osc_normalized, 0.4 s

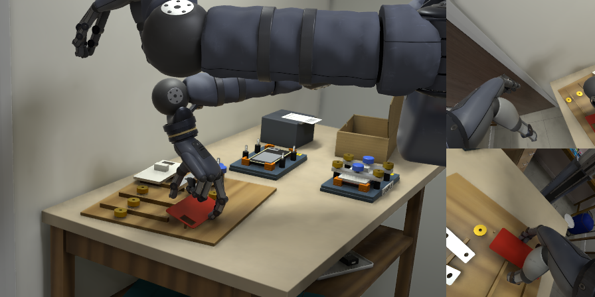R 527 -192 35, 24 -2 -97, -97 9 -24, 79, tips 15 0 124, 24 94 126, 7 93 125, -10 40 66, -21 39 60. L 611 -3 358, 0 0 -100, -100 0 0, 96, tips 15 12 123, 21 -106 124, 4 -106 125, -13 -107 122, -28 -104 102. Base. Camera 72 1142 578, 28 -92 -29, -95 -30 6

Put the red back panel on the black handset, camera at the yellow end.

[-0.010, 0.010, -0.038, 0.018, 0.217, 0.001, -0.67, 0.000, 0.000, 0.000, 0.000, 0.000, 0.000, 0.000, 0.000, 0.000, 0.000, 0.000, 0.000, 0.000, 0.000, 0.000, 0.000, 0.000, 0.000, 0.000, 0.000, 0.000, -1.00, 0.000, 0.000, 0.000, 0.000, 0.000, 0.000, 0.000, 0.000, 0.000, 0.000, 0.000, 0.000, 0.000, 0.000, 0.000, 0.000, 0.000, 0.000]
